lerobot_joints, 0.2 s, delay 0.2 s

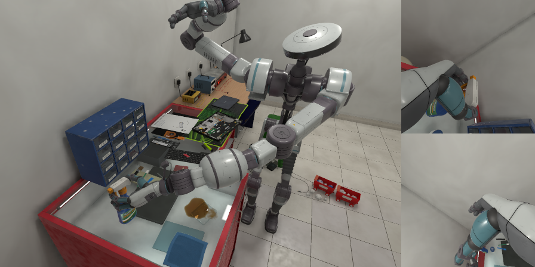R joints 70 112 19 132 80 -94 147, 443 -452 756, 94 11 -31, 8 -99 -12, 119, tips 21 -14 152, 30 130 154, 6 130 155. L joints 105 -23 -92 26 135 -15 41, 878 -547 195, -16 -97 -17, -95 11 29, 72, tips 21 -12 153, 30 -102 155, 5 -106 155. Torso joints 425. Camera 1359 -18 893, -77 -31 -56, -39 92 2
{"right_j1.pos": 70.4, "right_j2.pos": 111.9, "right_j3.pos": 18.9, "right_j4.pos": 131.6, "right_j5.pos": 79.6, "right_j6.pos": -93.9, "right_j7.pos": 146.9, "right_grip.pos": 100, "right_thumb_x.pos": 21.3, "right_thumb_y.pos": -13.6, "right_thumb_z.pos": 151.9, "right_index_x.pos": 30.0, "right_index_y.pos": 129.6, "right_index_z.pos": 153.6, "right_middle_x.pos": 5.7, "right_middle_y.pos": 130.2, "right_middle_z.pos": 154.5, "left_j1.pos": 105.0, "left_j2.pos": -22.7, "left_j3.pos": -92.1, "left_j4.pos": 26.1, "left_j5.pos": 135.3, "left_j6.pos": -14.9, "left_j7.pos": 41.4, "left_grip.pos": 60, "left_thumb_x.pos": 21.4, "left_thumb_y.pos": -11.8, "left_thumb_z.pos": 153.3, "left_index_x.pos": 30.0, "left_index_y.pos": -101.9, "left_index_z.pos": 154.6, "left_middle_x.pos": 5.4, "left_middle_y.pos": -105.6, "left_middle_z.pos": 154.7, "t1.pos": 424.7}

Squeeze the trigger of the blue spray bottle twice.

{"right_j1.pos": 70.4, "right_j2.pos": 111.9, "right_j3.pos": 18.8, "right_j4.pos": 131.6, "right_j5.pos": 79.5, "right_j6.pos": -93.9, "right_j7.pos": 146.9, "right_grip.pos": 100, "right_thumb_x.pos": 21.2, "right_thumb_y.pos": -13.5, "right_thumb_z.pos": 151.9, "right_index_x.pos": 30.0, "right_index_y.pos": 129.5, "right_index_z.pos": 153.6, "right_middle_x.pos": 5.7, "right_middle_y.pos": 130.2, "right_middle_z.pos": 154.5, "left_j1.pos": 104.2, "left_j2.pos": -23.7, "left_j3.pos": -89.5, "left_j4.pos": 23.9, "left_j5.pos": 135.3, "left_j6.pos": -15.7, "left_j7.pos": 37.5, "left_grip.pos": 54, "left_thumb_x.pos": 20.9, "left_thumb_y.pos": -10.2, "left_thumb_z.pos": 153.2, "left_index_x.pos": 30.1, "left_index_y.pos": -103.7, "left_index_z.pos": 154.6, "left_middle_x.pos": 5.5, "left_middle_y.pos": -107.4, "left_middle_z.pos": 154.9, "t1.pos": 424.7}
